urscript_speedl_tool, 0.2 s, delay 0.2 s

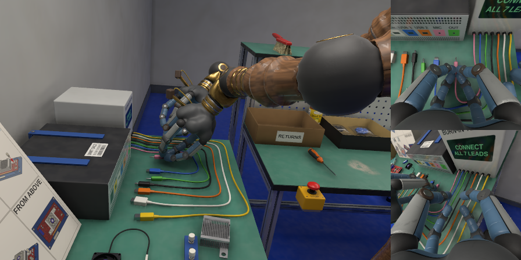R -46 394 927, -55 56 -62, 11 78 61, 36, tips 0 -28 179, 28 0 179, 0 27 179, -27 0 179. L -49 418 791, -61 80 -2, -59 -43 69, 7, tips 0 13 178, 12 1 178, 1 -13 178, -13 1 178. Camera 454, 3 39 92, 100 -8 0

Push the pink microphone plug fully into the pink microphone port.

speedl(in_tool([0.000, 0.000, 0.000, 0.00, 0.00, 0.00]), a=5) # right
rq_move(208) # right
set_thumb([0.000, 0.000, 0.000]) # right
set_index([0.000, 0.000, 0.000]) # right
set_middle([0.000, 0.000, 0.000]) # right
set_ring([0.000, 0.000, 0.000]) # right
speedl(in_tool([0.078, -0.005, -0.010, -0.09, 0.03, 0.02]), a=5) # left
rq_move(255) # left
set_thumb([0.000, 0.000, 0.000]) # left
set_index([0.000, 0.000, 0.000]) # left
set_middle([0.000, 0.000, 0.000]) # left
set_ring([0.000, 0.000, 0.000]) # left
